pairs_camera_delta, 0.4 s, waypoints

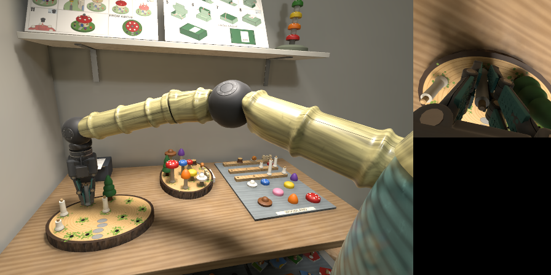R -404 200 731, -4 96 29, 91 -9 42, 12. Base. Camera 480, 4 -96 -29

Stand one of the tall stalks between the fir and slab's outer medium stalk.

position x=+0 y=+3 z=+1 rotation rx=+0.1 ry=-0.1 rz=+0.0 grip=+32 | base forward=+0 left=+0 turn_left=+0.0
